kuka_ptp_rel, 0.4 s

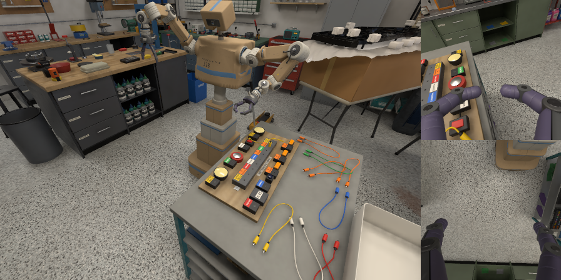R joints 147 10 -145 66 -85 63 31, 430 -291 1222, 2 0 -100, 0 100 0, 126, tips 0 -74 146, 0 74 147. L joints 160 68 136 140 47 -24 155, 386 388 1017, 87 -20 -44, -27 -96 -11, 25, tips 0 21 130, 0 -21 131. Torso joints 527. Base. Camera 1256 840 1551, -64 -48 -60, -60 80 0

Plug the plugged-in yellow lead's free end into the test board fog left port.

L: PTP_REL {A1 -3.69, A2 -5.35, A3 -1.46, A4 -3.28, A5 1.57, A6 3.63, A7 -18.34}
L: GRIP(25.1)
